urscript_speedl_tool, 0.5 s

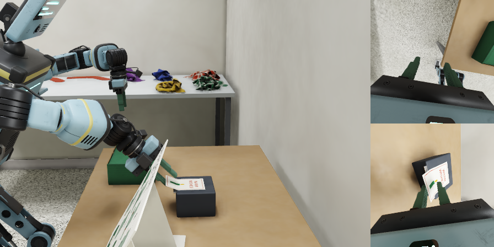R -52 484 1106, 70 71 3, 71 -70 4, 25. L -271 419 1715, 7 100 0, 0 0 -100, 60. Base. Camera 582, 0 28 96, 100 1 0

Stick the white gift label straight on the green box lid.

speedl(in_tool([0.001, 0.002, -0.001, 0.00, 0.00, 0.00]), a=5) # right
rq_move(254) # right
speedl(in_tool([0.000, 0.000, 0.000, 0.00, 0.00, 0.00]), a=5) # left
rq_move(117) # left
set_base([0.000, 0.000, 0.000])
